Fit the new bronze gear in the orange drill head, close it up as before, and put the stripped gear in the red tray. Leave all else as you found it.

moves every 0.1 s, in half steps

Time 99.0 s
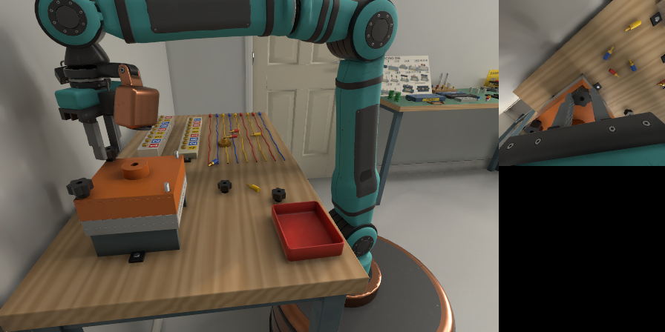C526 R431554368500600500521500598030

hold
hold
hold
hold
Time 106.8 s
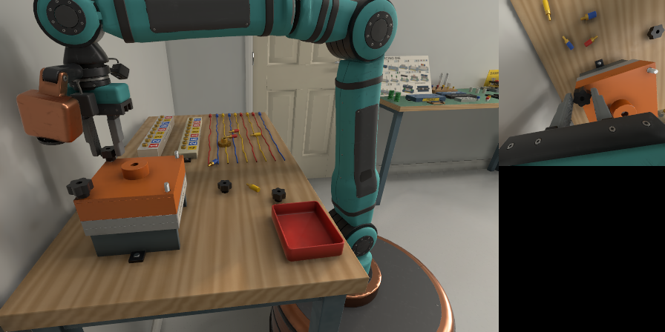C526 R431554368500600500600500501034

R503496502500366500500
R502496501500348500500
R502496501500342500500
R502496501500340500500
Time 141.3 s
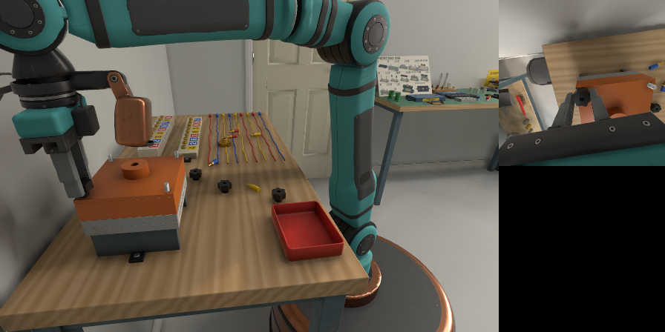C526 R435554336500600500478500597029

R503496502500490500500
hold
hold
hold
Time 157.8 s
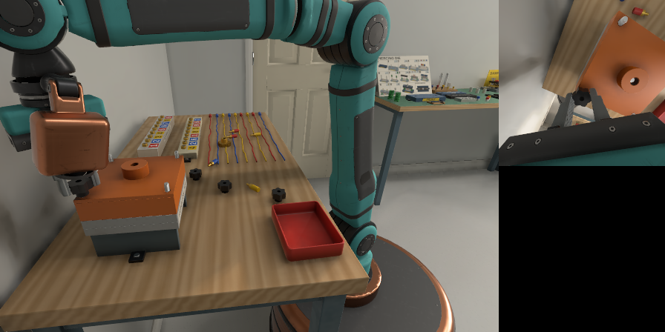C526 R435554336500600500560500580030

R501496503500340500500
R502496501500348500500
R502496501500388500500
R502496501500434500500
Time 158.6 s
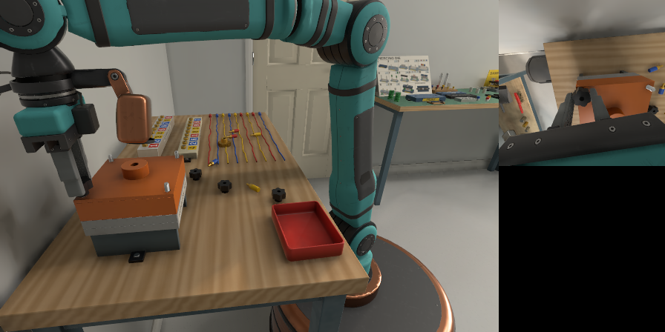C526 R435554336500600500473500596030

hold
R502496501500548500510
R502496501500594500500
R502496501500636500500
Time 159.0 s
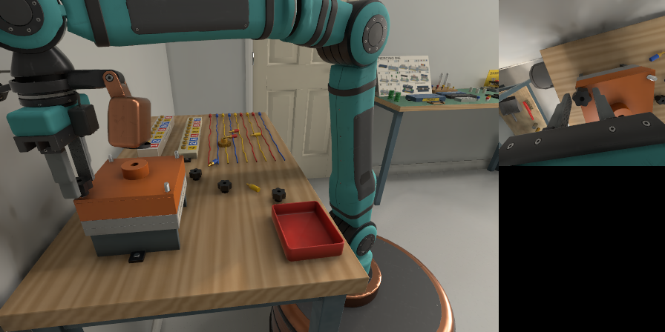C526 R435553336500600500498500600040

R502498501500652500500
R502498504500656500500
R502498504500658500500
R502498504499660502500
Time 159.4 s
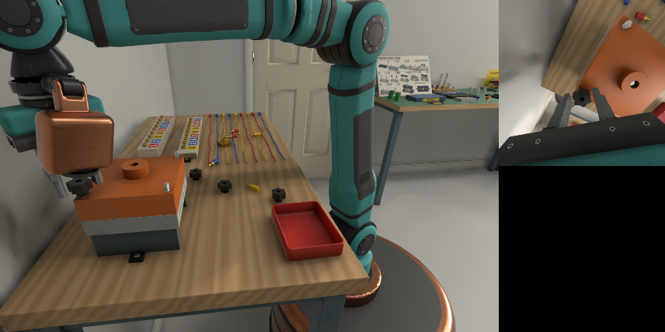C526 R435554336500600500572500570040

R503496502499660502500
R502496501499660502500
R502496501500652500500
R502498501500612500500
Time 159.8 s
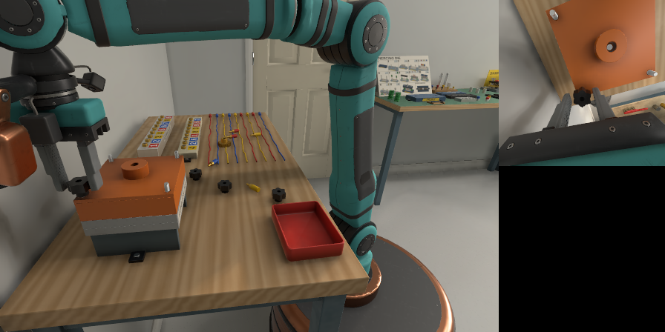C526 R435553336500600500600500495040

R503498502500566500500
hold
hold
hold
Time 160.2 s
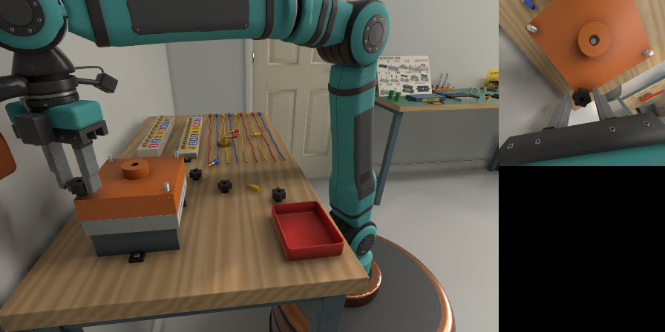C526 R435554336500600500597500475040

hold
R502498501500454500460
R502496501500408500500
R502496501500366500500
R502496501500350500500
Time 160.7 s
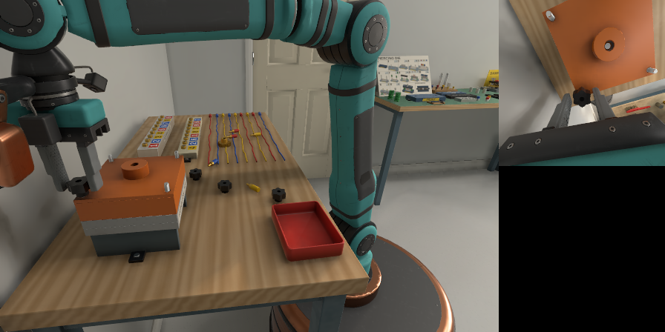C526 R435554336500600500600500510040

R502496501500344500500
R502498501500342500500
R502498501500340500500
R502498501500340500500
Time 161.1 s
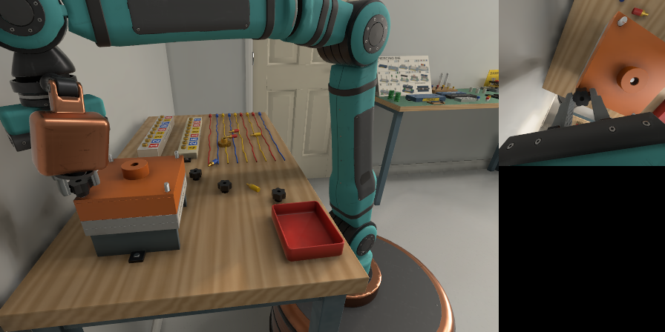C526 R435553336500600500561500580030

R502498501500340500500
R502498501500348500500
R502498501500388500500
R502498501500432500500
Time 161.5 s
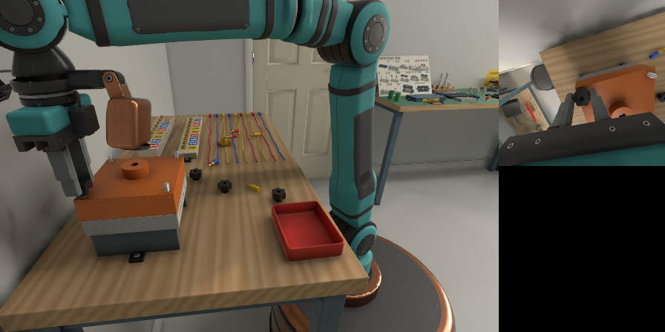C526 R435553336500600500486500599030

hold
hold
hold
hold
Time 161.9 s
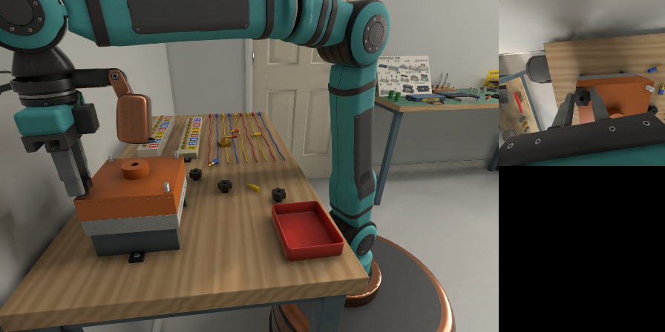C526 R435553336500600500473500596030

R502498501500548500510
R502498501500594500500
R502498501500636500500
R502496504500652500500
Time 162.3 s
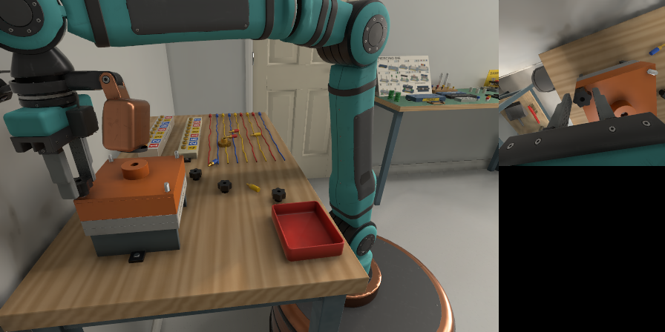C526 R435554336500600500508500600040

R502496504500658500500
R502496504500658500500
R502496501499660502500
R502496501499660502500
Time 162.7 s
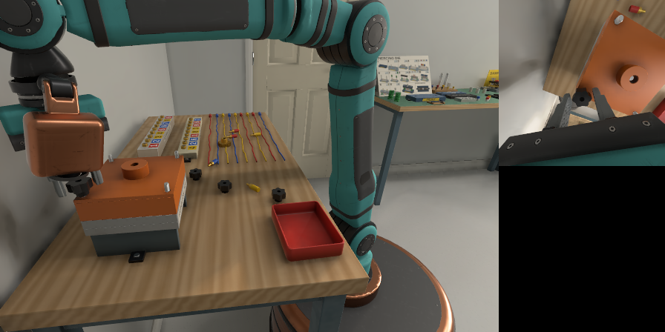C526 R435553336500600500579500562040

R502496501499660502500
R503498502500652500500
R503498502500612500500
R503498502500566500500
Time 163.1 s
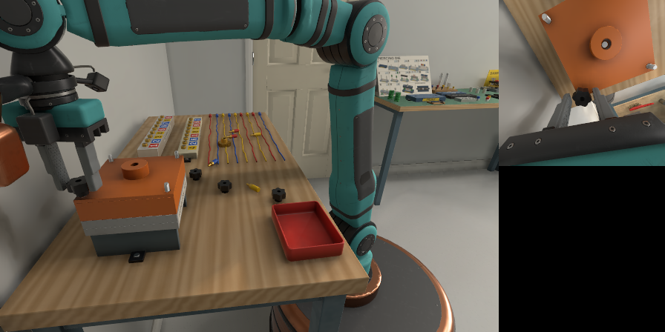C526 R435553336500600500599500487040

hold
hold
hold
hold
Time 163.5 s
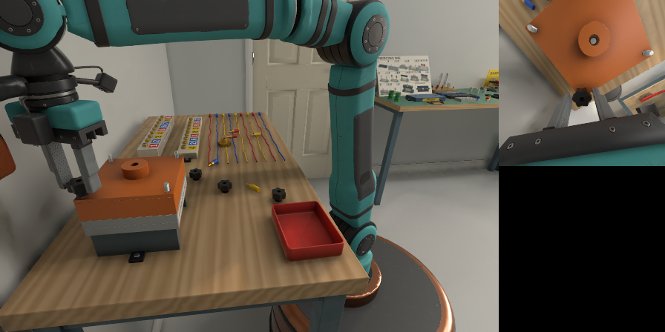C526 R435553336500600500597500475040

R502496501499454502460
R502496501500408500500
R503496502500366500500
R503496502500348500500
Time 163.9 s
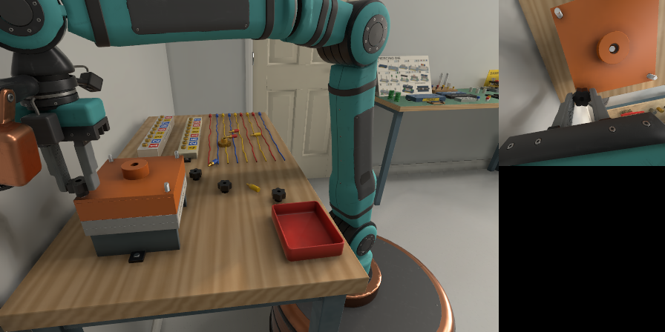C526 R435553336500600500598500519029

R503496502500342500500
R503496502500342500500
R503496502500342500500
R503496502500342500500
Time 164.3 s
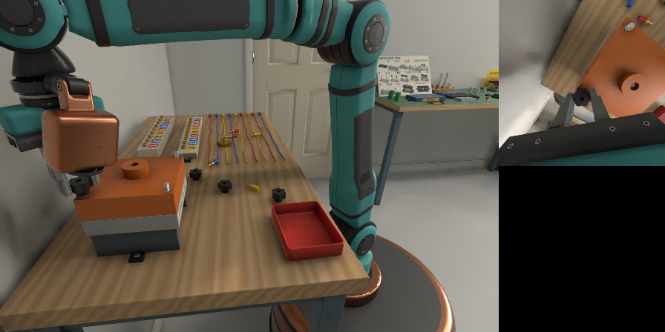C526 R435553336500600500552500585029

R503496502500340500500
R503496502500348500500
R503496502500386500500
R503496502500432500500
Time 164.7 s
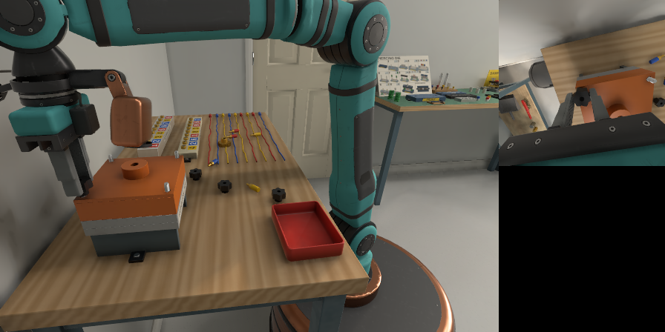C526 R435553336500600500481500598029

hold
hold
hold
hold
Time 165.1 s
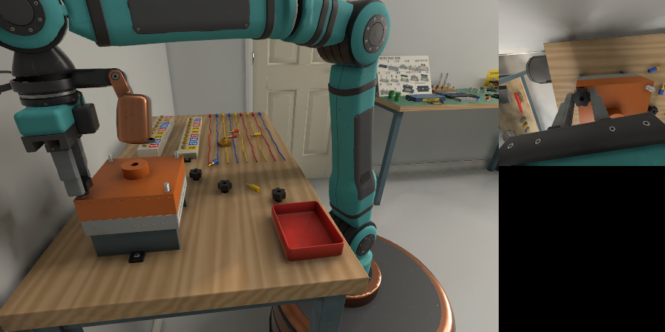C526 R435553336500600500473500596029

R503496502500546500511
R503496502500594500500
R503496502500636500500
R502498501500652500500
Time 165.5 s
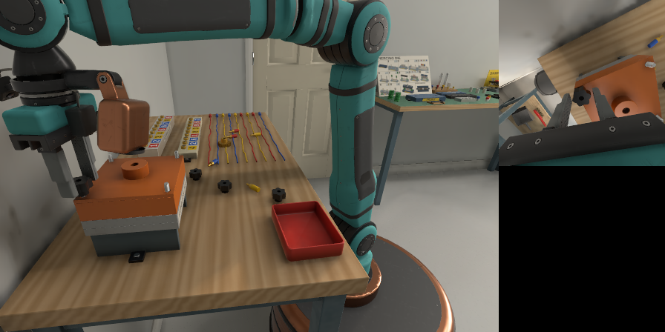C526 R435553336500600500508500600040

R502498501500658500500
R502498501500658500500
R502498501500660500500
R502498501499660502500
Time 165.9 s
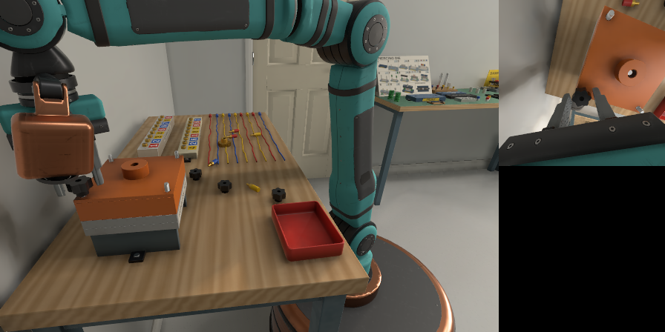C526 R435553336500600501585499553040

R502496501499660502500
R503496502499652502500
R503496502499612502500
R502498504499566502500
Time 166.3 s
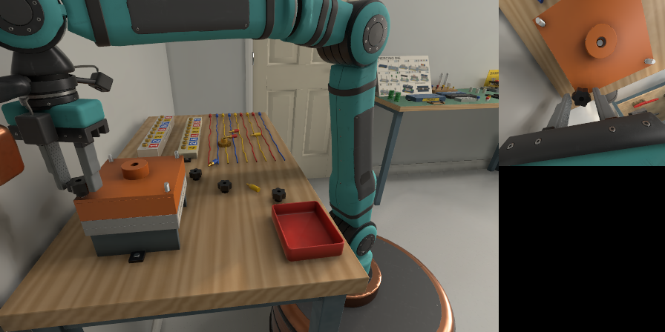C526 R435553336500600500598500482040

hold
R503496502500510500500
R502496501
hold
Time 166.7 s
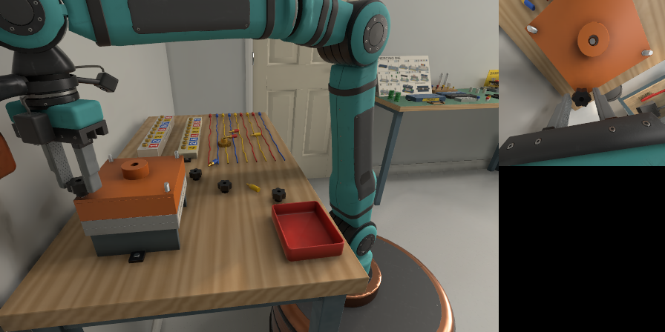C526 R435553336500600500597500475040

hold
R503498502500452500460
R503496502500406500500
R503496502500366500500
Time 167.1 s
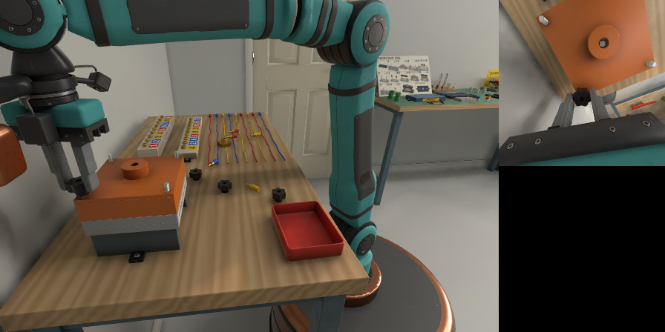C526 R435553336500600500600500500029

R503496502500348500500
R503496502500342500500
R503496502500340500500
R503496502500340500500
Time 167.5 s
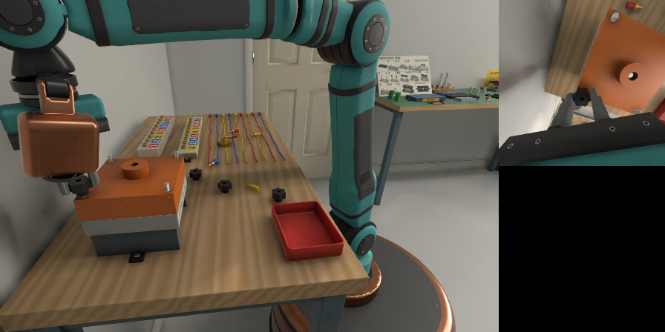C526 R435553336500600500568500573029

R503496502500342500500
R503496502500342500500
R503496502500348500500
R503496502500386500500
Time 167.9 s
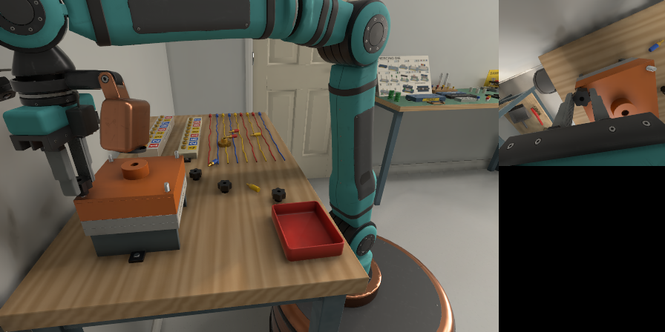C526 R435553336500600500493500600029

hold
hold
hold
hold
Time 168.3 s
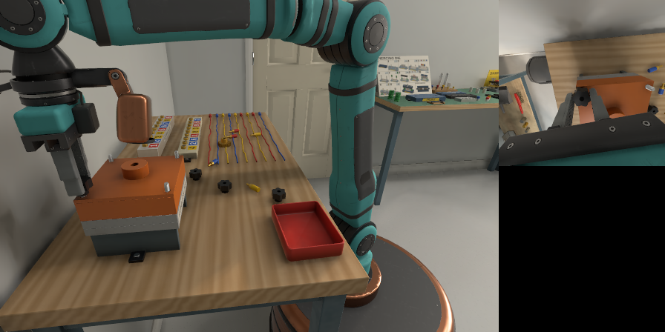C526 R435553336500600500473500596029

hold
R503498502500546500511
R503498502500594500500
R503496502500634500500
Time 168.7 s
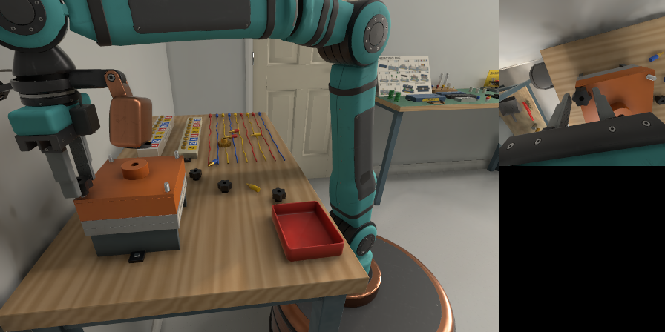C526 R435553336499600500489500599040

R502496501500652500500
R502498501498658499500
R502498501498660499500
R502498501498660499500
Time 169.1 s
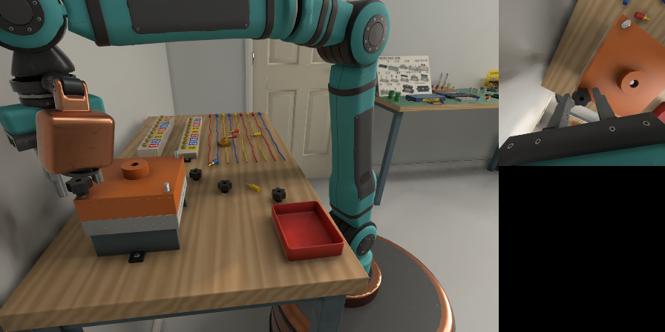C526 R435553336500600500564500577040

R502496501500660500500
R502496501500658500500
R503496502499652502500
R502496504499612502500
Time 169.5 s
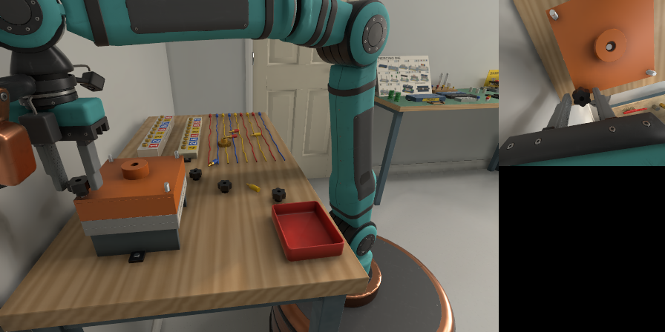C526 R435553336500600500600500495040

R502496504499568502500
hold
R502498501
hold
